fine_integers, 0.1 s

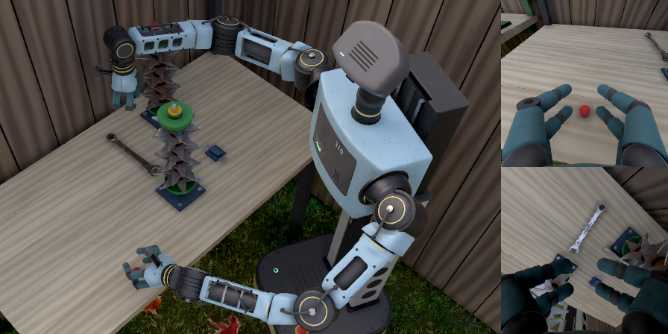R 534 -427 246, 0 0 -100, -44 -90 0, 28, tips 19 -22 109, 19 22 109, -19 22 109, -19 -22 109. L 625 -22 69, 50 -70 -50, -82 -58 0, 35, tips 19 26 131, 19 -26 131, -19 -26 131, -19 26 131. Base. Camera 656 730 1429, -25 -56 -79, -94 34 5
53354,-42735,24579,30603,-7089,-33,2820,1857,-2208,10884,1857,2233,10876,-1857,2152,10871,-1857,-2204,10891,62483,-2178,6906,21212,-10933,12180,3512,1857,2558,13084,1857,-2574,13101,-1857,-2587,13114,-1857,2550,13127,0,0,0

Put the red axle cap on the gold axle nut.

53364,-42732,24576,30600,-7089,-34,2847,1857,-2255,10902,1857,2286,10898,-1857,2175,10884,-1857,-2229,10903,62628,-2446,6403,21239,-10916,12151,3574,1857,2653,13071,1857,-2610,13108,-1857,-2623,13121,-1857,2585,13133,6,-11,5
